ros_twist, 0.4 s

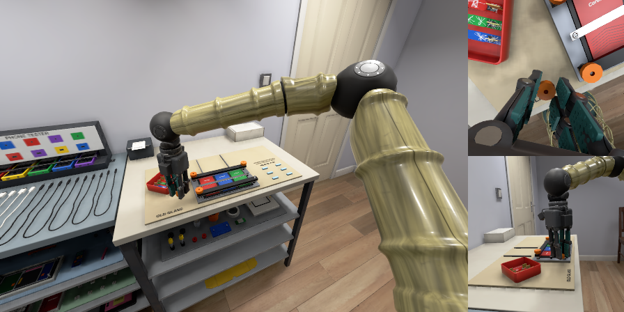R 616 165 72, -1 0 -100, -41 -91 0, 24. Camera 141 -4 474, 87 -4 -50, -5 -100 0

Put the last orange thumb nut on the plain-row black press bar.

twist: {linear: {x: 0.076, y: -0.222, z: 0.045}, angular: {x: 0.01, y: -0.01, z: 0.63}}
gripper: {position: 0.020}
